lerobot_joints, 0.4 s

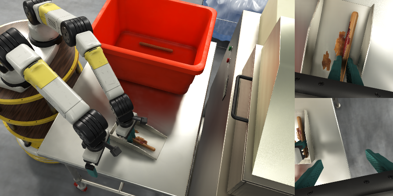R joints 23 37 -4 65 -6 75 -24, 642 -453 1047, 0 0 -100, 0 -100 0, 110. L joints -34 70 3 50 -17 58 33, 695 -262 860, 15 -2 -99, -17 -98 0, 14. Camera 865 -743 1982, -12 53 -84, 96 28 4
{"right_j1.pos": 22.8, "right_j2.pos": 36.9, "right_j3.pos": -3.7, "right_j4.pos": 64.5, "right_j5.pos": -6.2, "right_j6.pos": 74.7, "right_j7.pos": -24.2, "right_grip.pos": 100, "left_j1.pos": -34.3, "left_j2.pos": 69.7, "left_j3.pos": 3.1, "left_j4.pos": 50.3, "left_j5.pos": -16.9, "left_j6.pos": 58.3, "left_j7.pos": 33.3, "left_grip.pos": 13}

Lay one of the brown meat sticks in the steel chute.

{"right_j1.pos": 22.8, "right_j2.pos": 36.9, "right_j3.pos": -3.7, "right_j4.pos": 64.5, "right_j5.pos": -6.2, "right_j6.pos": 74.7, "right_j7.pos": -24.2, "right_grip.pos": 100, "left_j1.pos": -34.3, "left_j2.pos": 69.9, "left_j3.pos": 3.1, "left_j4.pos": 50.0, "left_j5.pos": -16.9, "left_j6.pos": 58.5, "left_j7.pos": 33.3, "left_grip.pos": 26}
